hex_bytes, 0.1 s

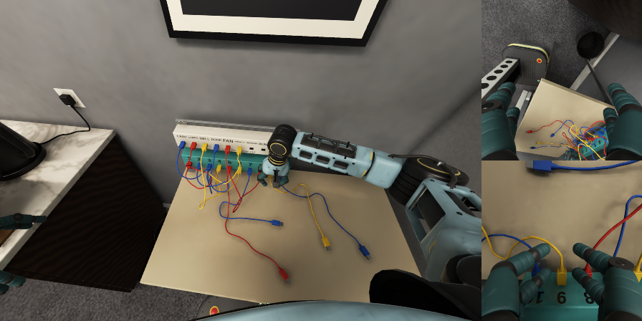R 115 567 371, 0 100 7, -99 0 11, 27, tips 19 -22 131, 19 22 131, -19 22 131, -19 -22 131. L -474 426 97, 25 96 9, -33 0 94, 112, tips 19 66 131, 19 -66 131, -19 -66 131, -19 66 131. Base. Camera 1446, 0 77 63, 100 0 0

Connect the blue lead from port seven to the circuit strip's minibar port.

8A88037F480B814958C1B800800800800800800800800800800800800800800800800800800000800800800800800800800800800800800800800800800
